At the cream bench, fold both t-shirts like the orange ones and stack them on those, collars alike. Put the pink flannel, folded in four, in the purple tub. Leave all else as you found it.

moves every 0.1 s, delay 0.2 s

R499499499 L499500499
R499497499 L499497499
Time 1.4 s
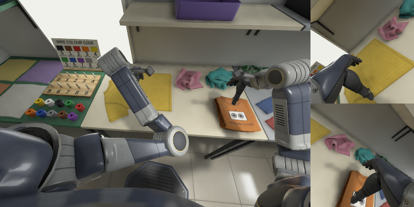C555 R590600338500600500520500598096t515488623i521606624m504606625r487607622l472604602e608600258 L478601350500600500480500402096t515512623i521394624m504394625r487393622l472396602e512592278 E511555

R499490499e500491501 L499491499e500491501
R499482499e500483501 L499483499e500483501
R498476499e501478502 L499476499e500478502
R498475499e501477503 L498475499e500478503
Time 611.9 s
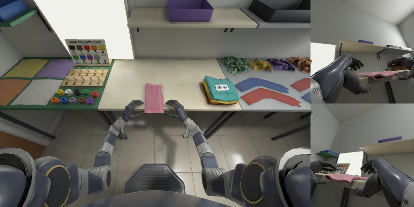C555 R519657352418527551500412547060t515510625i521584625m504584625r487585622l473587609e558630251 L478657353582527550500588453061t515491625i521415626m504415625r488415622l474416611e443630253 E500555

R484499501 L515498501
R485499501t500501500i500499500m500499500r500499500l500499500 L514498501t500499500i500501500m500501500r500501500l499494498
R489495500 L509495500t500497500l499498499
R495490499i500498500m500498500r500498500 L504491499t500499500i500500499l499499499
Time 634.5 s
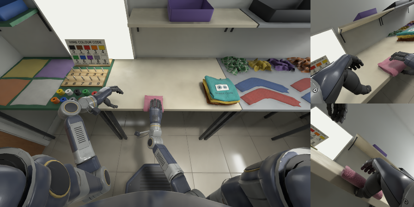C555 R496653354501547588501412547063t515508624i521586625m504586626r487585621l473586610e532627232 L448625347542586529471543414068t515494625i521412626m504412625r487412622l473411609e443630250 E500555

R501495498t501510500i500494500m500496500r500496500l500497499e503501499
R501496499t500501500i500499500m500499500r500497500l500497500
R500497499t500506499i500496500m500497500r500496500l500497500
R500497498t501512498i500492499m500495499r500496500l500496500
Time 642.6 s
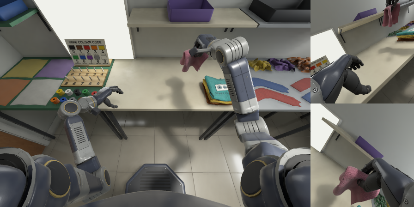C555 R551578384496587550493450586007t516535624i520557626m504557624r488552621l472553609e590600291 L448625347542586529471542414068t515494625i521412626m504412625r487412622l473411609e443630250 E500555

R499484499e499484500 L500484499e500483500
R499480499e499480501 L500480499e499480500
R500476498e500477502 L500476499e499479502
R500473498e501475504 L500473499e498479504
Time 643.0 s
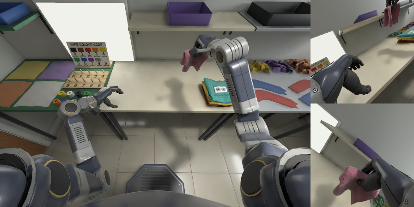C555 R551578384496587550493450586007t516535624i520557626m504557624r488552621l472553609e590601291 L448625347542586529471542414068t515494625i521412626m504412625r487412622l473411609e443632250 E500555

R500475499e500477502 L500476499e498480502
R500478499e499479502 L499478499e499480501
R500481499e499481500 L500481499e500480500
R500480499e500480500 L500480499e500480500
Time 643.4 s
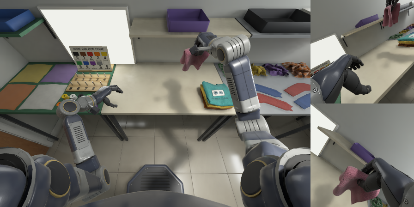C555 R551576384496587550493450586007t516535624i520557626m504557624r488552621l472553609e591600292 L448623347542586529471542414068t515494625i521412626m504412625r487412622l473411609e442631250 E500555

R500479499e500479500 L500479499e499480501
R500479498e500480500 L500479499e500480501
R500479498e500479501 L500479499e500480501
R500479499e500480501 L500480499e499480500
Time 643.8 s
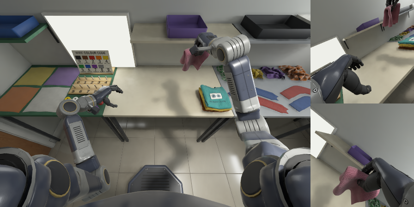C555 R551576384496587550493450586007t516535624i520557626m504557624r488552621l472553609e591600292 L448623347542586529471543414068t515494625i521412626m504412625r487412622l473411609e442631250 E500555

R500480499e499480500 L499481499e499480500
R499479499e499480500 L499480499e500479501
R499479499e500479500 L500479498e500479501
R500478498e500479501 L500478498e499479501
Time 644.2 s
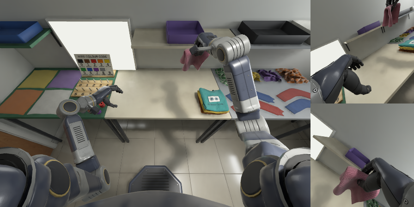C555 R551576384496587550493450586007t516535624i520557626m504557624r488552621l472553609e591600292 L447624347542586529471542414068t515494625i521412626m504412625r487412622l473411609e442631250 E500555

R501479498e500480500 L500479499e499480501
R500479499e500479501 L500479499e499480501
R499480499e500480500 L500481499e500480501
R499479499e499480500 L500480499e500480501
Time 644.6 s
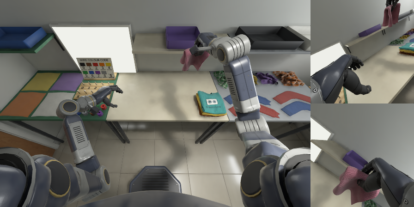C555 R551576383496587550493450586007t516535624i520557626m504557624r488552621l472553609e591600292 L448623347542586529471542414068t515494625i521412626m504412625r487412622l473411609e442631250 E500555

R500479498e499480500 L500479499e499480501
R500480498e500480500 L500479499e499480501
R500480499e500480500 L500481499e500480501
R500480499e500480500 L500480499e500480501
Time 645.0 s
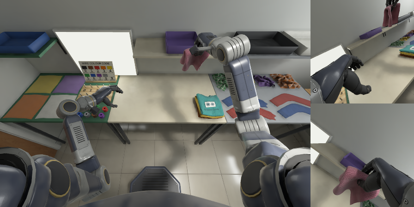C555 R551576383496587550493450586007t516535624i520557626m504557624r488552621l472553609e590600292 L448623347542586529471542414068t515494625i521412626m504412625r487412622l473411609e442631250 E500555

R500479499e500479501 L500479498e499480501
R500479498e500480501 L499479498e499480501
R500479498e499480501 L499480499e499480501
R499481498e499481500 L500481499e500480500
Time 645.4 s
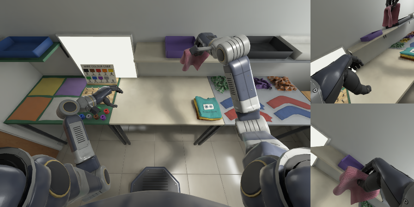C555 R551576384496587550493450586007t516535624i520557626m504557624r488552621l472553609e591600291 L448623347542586529471542414068t515494625i521412626m504412625r487412622l473411609e442631250 E500555

R499484499e499482498 L500484499e501480499
R500487499e499486497 L500488499e501483498
R501492499e500491499 L500492499e500489499
R500496498
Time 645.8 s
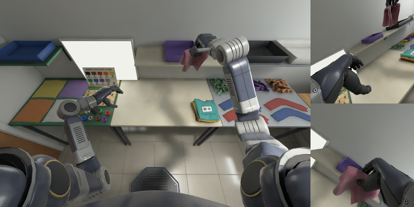C555 R551577384496587550493450586007t516535624i520557626m504557624r488552621l472553609e590601291 L448625347542586529471542414068t515494625i521412626m504412625r487412622l473411609e442631250 E500555

hold
hold
hold
hold
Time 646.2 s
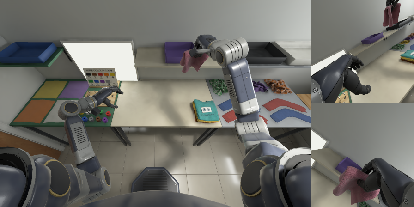C555 R551578383496587550493450586007t516535624i520557626m504557624r488552621l472553609e590600290 L448625347542586529471542414068t515494625i521412626m504412625r487412622l473411609e443630249 E500555

hold
L500499498
E498499
E484487
E461467
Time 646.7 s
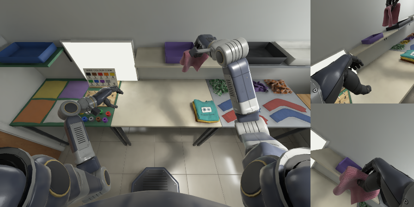C555 R551578383496587550493450586007t516535624i520557626m504557624r488552621l472553609e590600290 L448625347542586529471543414068t515494625i521412626m504412625r487412622l473411609e443630249 E500555

E443451
E443450
E461467
hold
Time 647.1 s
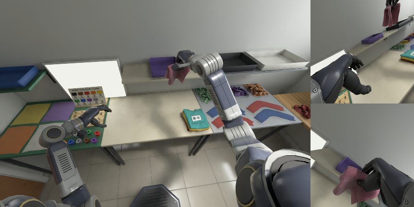C547 R525580388488587549479450584007t516535624i520557626m504557624r488552621l472553609e580603302 L430628335537586535486542411068t515494625i521412626m504412625r487412622l473411609e441633238 E491547

hold
hold
hold
hold
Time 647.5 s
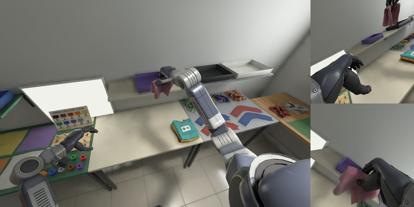C542 R509582388483587547471450581007t516535624i520557626m504557624r488552621l472553609e572605309 L420629326533586539495542410068t515494625i521412626m504412625r487412622l473411609e440635230 E485542

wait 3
B502500500
B508499500
B518497500
B529496500
B538495499
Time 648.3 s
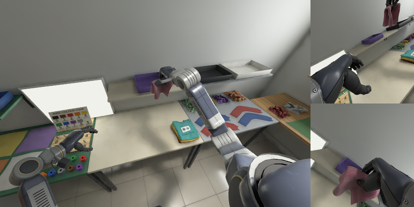C542 R509581389483586548471450581007t516535624i520557626m504557624r488552621l472553609e572605310 L419629327533586539495543410068t515494625i521412626m504412625r487412622l473411609e440635231 E485542

B545495499
B548494499
B547494500
B544495500
